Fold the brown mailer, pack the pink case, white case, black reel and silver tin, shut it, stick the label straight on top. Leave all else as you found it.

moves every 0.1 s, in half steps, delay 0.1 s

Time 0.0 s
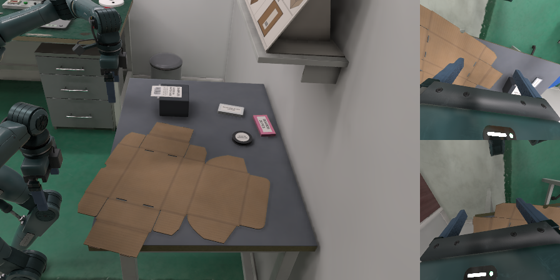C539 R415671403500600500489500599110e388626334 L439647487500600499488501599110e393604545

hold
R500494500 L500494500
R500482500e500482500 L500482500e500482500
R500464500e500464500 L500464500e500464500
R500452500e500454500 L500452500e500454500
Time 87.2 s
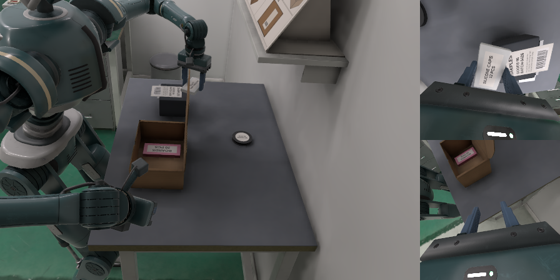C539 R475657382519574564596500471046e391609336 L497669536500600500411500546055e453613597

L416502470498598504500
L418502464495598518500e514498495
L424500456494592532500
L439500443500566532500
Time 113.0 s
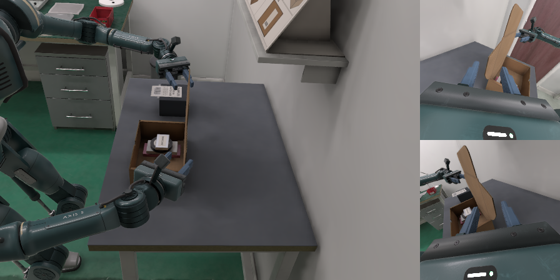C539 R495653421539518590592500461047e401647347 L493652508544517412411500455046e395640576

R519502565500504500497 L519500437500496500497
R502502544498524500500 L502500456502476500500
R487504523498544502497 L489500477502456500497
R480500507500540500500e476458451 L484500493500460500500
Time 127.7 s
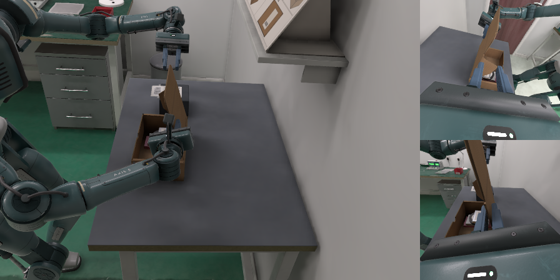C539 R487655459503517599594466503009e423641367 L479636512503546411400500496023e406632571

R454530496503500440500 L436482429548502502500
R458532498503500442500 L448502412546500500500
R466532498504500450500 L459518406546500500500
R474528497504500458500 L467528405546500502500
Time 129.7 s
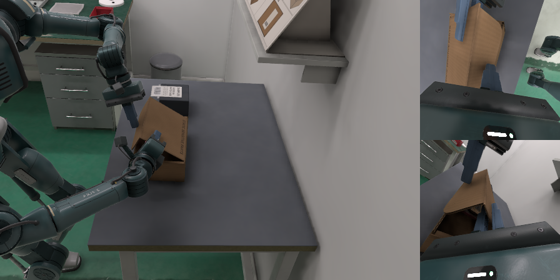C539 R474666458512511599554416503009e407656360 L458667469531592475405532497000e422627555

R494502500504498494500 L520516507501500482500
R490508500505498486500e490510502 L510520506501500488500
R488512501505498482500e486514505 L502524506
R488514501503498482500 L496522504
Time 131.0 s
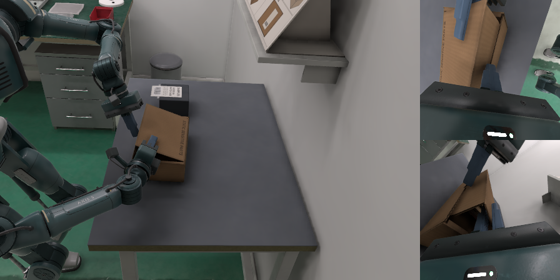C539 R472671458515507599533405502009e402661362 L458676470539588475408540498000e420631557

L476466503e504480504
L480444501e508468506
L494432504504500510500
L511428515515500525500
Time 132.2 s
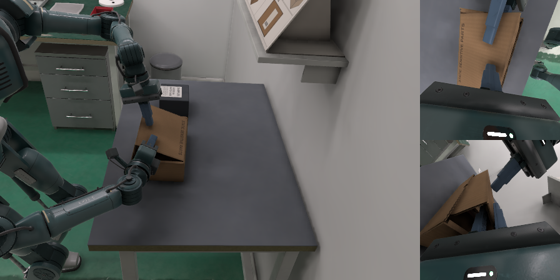C539 R471671458514507599533406502018e402661362 L469665471525595483403525501000e426622549

R494498458
R493498434
R488494416
R486482409
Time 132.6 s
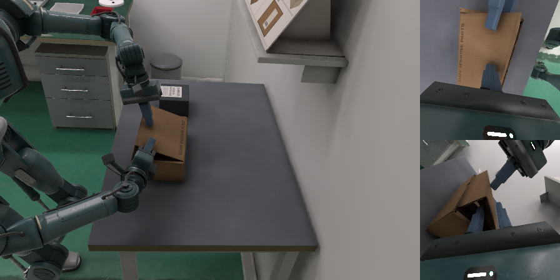C539 R470671452514506599533406501028e399660357 L469665471525595483403526501000e426622550

R490480424488496499500 L496512500
R502486450464490496497 L492526500
R513492471444484495500 L490538500
R515494477436484495500 L490540500
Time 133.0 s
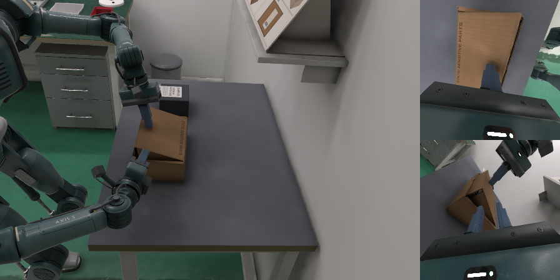C539 R468667434511517598531406513026e396652347 L468668471525595483403526501000e426624550

R517494475436484493500 L492536500
R515494475436484493500 L494530500
R515494475438486495500 L496526500
R515494475438486495500 L496520500
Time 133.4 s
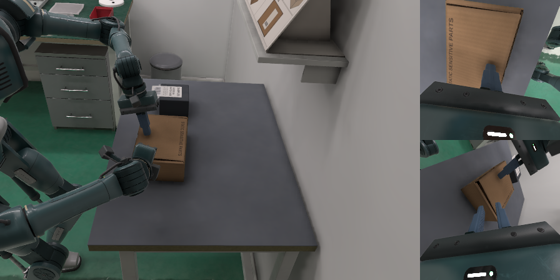C539 R472666430503554584524418552025e407637345 L467675471525595483403526501000e425627550

R513496479450488494500 L498512500
R508498490474494497500
R502500496
hold
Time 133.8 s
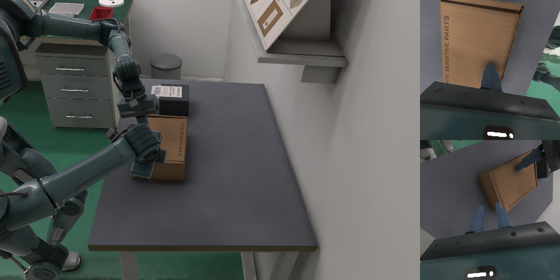C539 R474665425499583556516445582025e416629349 L466678471526595482403526501000e424628550

hold
R506498492476494497500 L492464510490492500528
R513496481450486494500 L487428525478484501500
R515492477438484493500 L486422547464476500500
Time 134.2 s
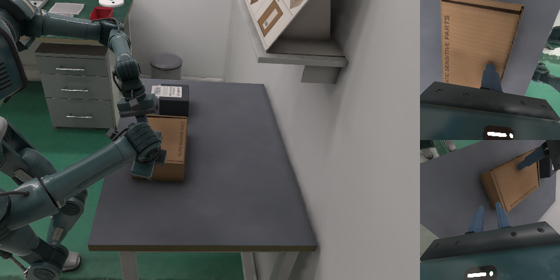C539 R475665424499586551515450585025e417628350 L465676472526595481403526499000e424628552

R515494475438486495500 L485446565456470500500
R513496477446488495500 L488470579452468498500
R511496483460490496500 L492488584450466498500
R506498490478494497500 L492496588450466500500
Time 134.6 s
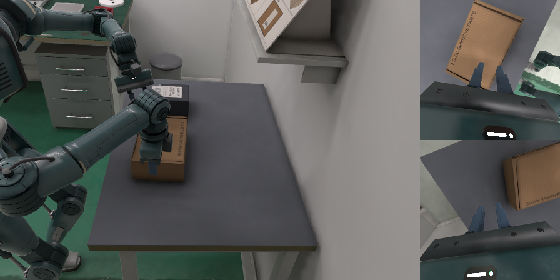C539 R478663419499599514505486599025e427619360 L463663482531587463406523476028e409627571

R502498496492498498500 L490498589450466500500
L490498587450466500500
L492498584450466500500
L489500571452468510500
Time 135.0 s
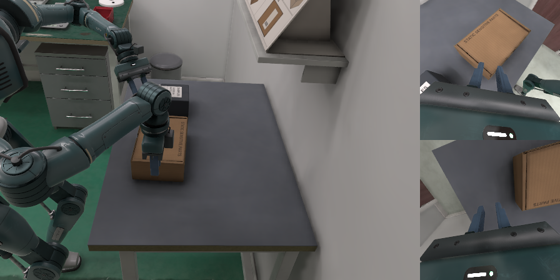C539 R479663417500600500501500600025e429617363 L460662503545567441418507444028e382625588

L485504555451470522500
L482506543449472528500
L482508543451472530500
L482506539453474528500
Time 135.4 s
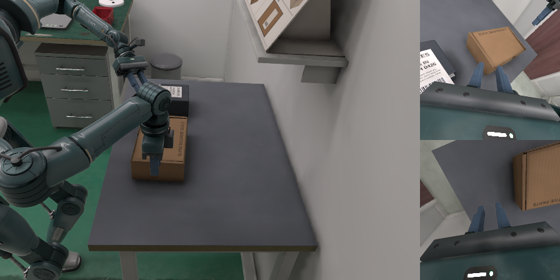C539 R479663417500600500501500600025e429617363 L458663515552552432431479431028e366617592

L484506537455476526500
L484506535457476524500
L486506535457476524500
L486506537455476526500
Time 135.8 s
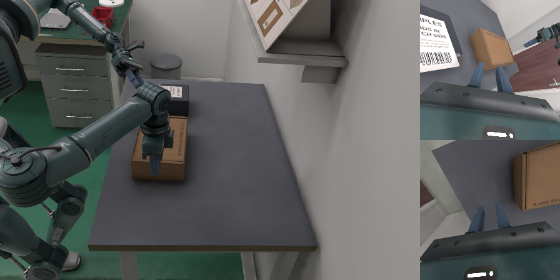C539 R479663418500600500501500600025e429617363 L453665525557538427455441433028e360612593

L486510541453474526500
L488514543451472528500
L492518542449470530500
L496526540447470531500
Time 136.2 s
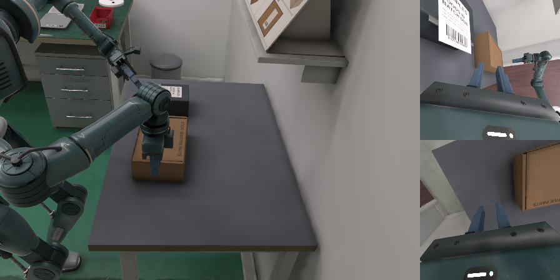C539 R479663418500600500501500600025e429617363 L450667532564527428476418449028e358609594

L502534534449470530500
L507538524451472528500
L511534514459476524500
L512526505469482518500
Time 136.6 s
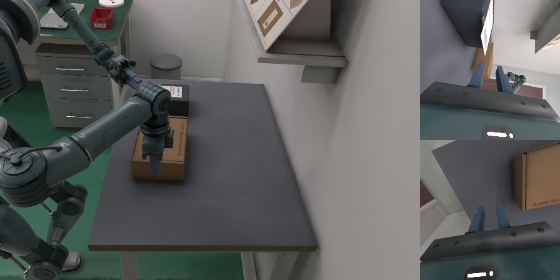C539 R479663418500600500501500600025e429617363 L450674540575515436507401485028e359613593

L508514502483490511500
hold
hold
hold
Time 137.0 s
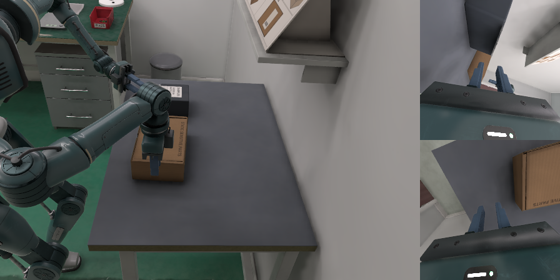C539 R479663418500600500501500600025e429617363 L452677541579512441516401501028e360617593

hold
hold
L502500502
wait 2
L504500500
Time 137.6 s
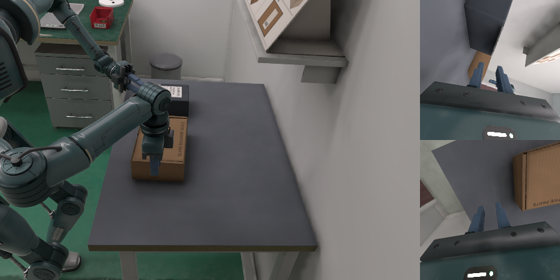C539 R479663418500600500501500600025e429617363 L452677541579512440516401501028e360617593

L528500501
L552500501
L554500501
L540500502500500500494
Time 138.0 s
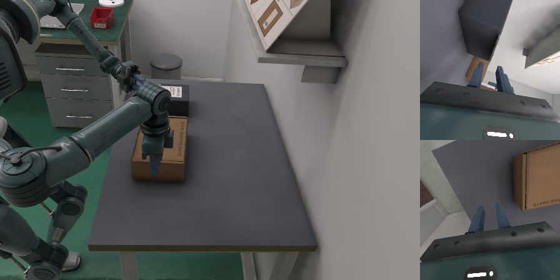C539 R479663418500600500501500600025e429617363 L459677541579512440516401501028e361620593

R500500500 L520498501
hold
L500500500500500500494
hold
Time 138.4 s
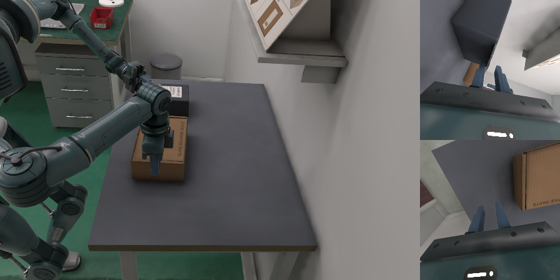C539 R479663418500600500501500600025e429617363 L463677542579512440516401501018e364623592

L500502502500500500494
L500500500
L500500500500500500497
hold
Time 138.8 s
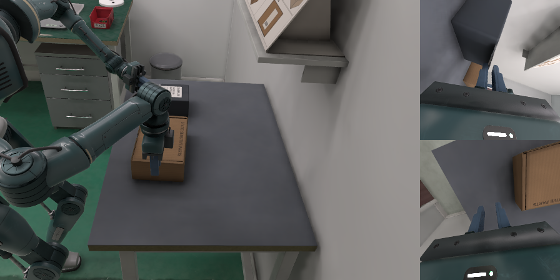C539 R479663418500600500501500600025e429617363 L463677542579512440516401501006e364623592

L500500500500500500497
hold
hold
hold
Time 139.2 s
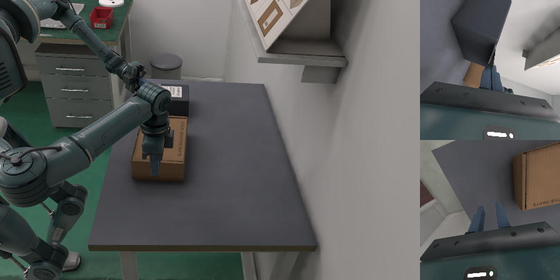C539 R479663418500600500501500600025e429617363 L463677542579512440516401501000e364623592

hold
L492490500
L484476499
L477442489
L483414473500502500500
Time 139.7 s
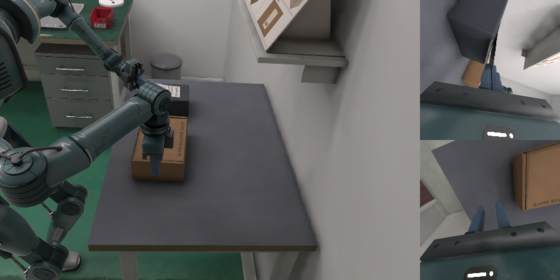C539 R479663418500600500501500600025e429617363 L461675542579512440516401501000e362621592

L495426438
L506458408500502500500
L515484389
L517494389500502500500
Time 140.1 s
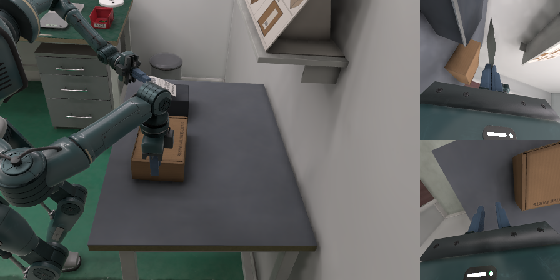C539 R479663417500600500501500600025e429617363 L460661530579512440516401501000e361615593

L514498407500504500500
L511498429
L509500441e523550483
L507498438e541528484
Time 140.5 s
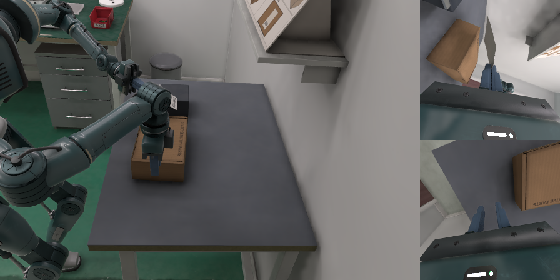C539 R479663418500600500501500600025e429617363 L463660508577512438516401501000e366630590

L512498421e565518481
L516500407502502500500e585516472
L513506395e598514463
L511512391502502500500e606510453
